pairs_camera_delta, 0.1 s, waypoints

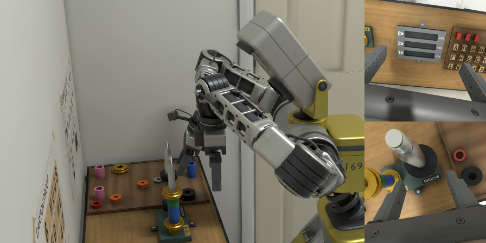R -5 133 1736, -39 85 35, 2 -37 93, 62. L 77 121 1364, 5 93 37, 1 37 -93, 110. Base. Camera 945, -5 -93 -37

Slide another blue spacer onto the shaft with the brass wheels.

R: position x=+15 y=-8 z=+3 rotation rx=-0.1 ry=+3.5 rz=-3.8 grip=-18 | L: position x=-1 y=+0 z=+0 | base forward=+0 left=+0 turn_left=+0.0
